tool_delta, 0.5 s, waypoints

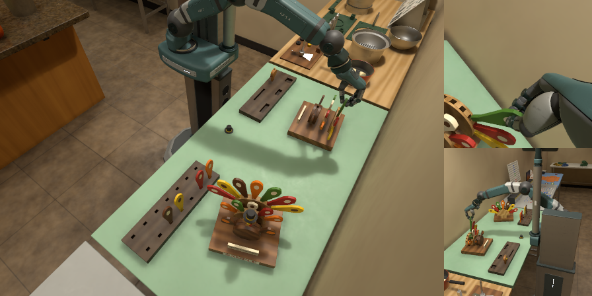R 467 677 733, 0 100 -9, 89 -4 -45, 2, tips 16 36 124, 22 54 125, 4 54 125. Base. Camera 920, 1 80 60, 100 -1 0

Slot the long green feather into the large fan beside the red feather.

R502500505500500500498t502518493i498488495m501493497
